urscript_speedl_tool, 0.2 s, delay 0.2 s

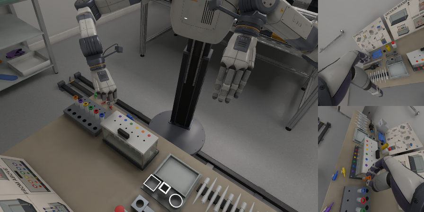R -144 628 639, 0 100 0, 53 0 -85, 5, tips 15 35 124, 23 56 125, 7 54 125, -10 41 57, -22 41 51. L 210 371 476, 0 100 0, 37 0 93, 96, tips 15 12 123, 21 -106 124, 4 -106 125, -13 -107 122, -28 -104 102. Camera 1593, 6 71 70, 100 -9 0

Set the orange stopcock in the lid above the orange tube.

speedl(in_tool([0.040, 0.218, -0.066, 0.00, 0.00, 0.00]), a=5) # right
rq_move(255) # right
set_thumb([-0.008, -0.004, -0.001]) # right
set_index([0.000, 0.000, 0.000]) # right
set_middle([0.000, 0.000, 0.000]) # right
set_ring([-0.004, 0.012, -0.007]) # right
set_little([0.000, 0.000, 0.000]) # right
speedl(in_tool([0.000, 0.000, 0.000, 0.00, 0.00, 0.00]), a=5) # left
rq_move(0) # left
set_thumb([0.000, 0.000, 0.000]) # left
set_index([0.000, 0.000, 0.000]) # left
set_middle([0.000, 0.000, 0.000]) # left
set_ring([0.000, 0.000, 0.000]) # left
set_little([0.000, 0.000, 0.000]) # left
